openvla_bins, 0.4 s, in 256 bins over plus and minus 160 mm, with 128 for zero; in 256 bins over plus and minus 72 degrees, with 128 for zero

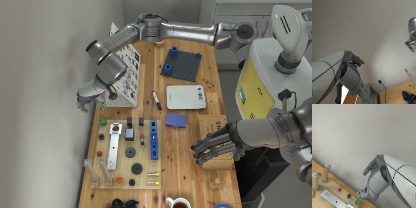R -244 20 1028, 1 59 81, -100 6 -2, 31, tips 13 17 134, 16 82 136, 7 47 80, -11 44 71. L 146 113 624, -47 61 64, 86 17 48, 104, tips 9 10 133, 25 -112 135, 6 -113 135, -11 -113 131. Base. Camera 1229, 0 -59 -81

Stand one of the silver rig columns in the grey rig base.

113 201 129 128 130 131 69 128 129 128 128 128 128 128 128 127 128 128 128 128 128 128 128 128 128 255 128 128 128 128 128 128 128 128 128 128 128 128 128 128 128
